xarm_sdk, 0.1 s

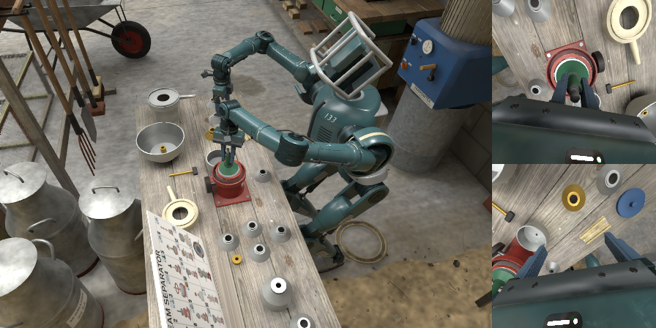R 440 -301 927, -1 1 -100, -50 -87 -1, 110. L 488 4 911, 11 19 -97, 86 -50 0, 23. Base. Camera 654 885 1854, -18 -65 -74, -97 25 1
right.set_servo_cartesian([440.2, -300.5, 926.7, -179.6, 0.8, -30.1])
right.set_gripper_position(848)
left.set_servo_cartesian([487.9, 4.5, 910.7, 179.9, -13.0, 59.8])
left.set_gripper_position(181)
base.move(0.0, 0.0, 0.0)

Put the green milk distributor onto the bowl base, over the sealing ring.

right.set_servo_cartesian([440.4, -300.4, 926.5, -179.6, 0.8, -30.1])
left.set_servo_cartesian([487.9, 4.5, 904.7, 179.9, -12.9, 59.8])
left.set_gripper_position(98)
base.move(0.0, 0.2, 0.0)
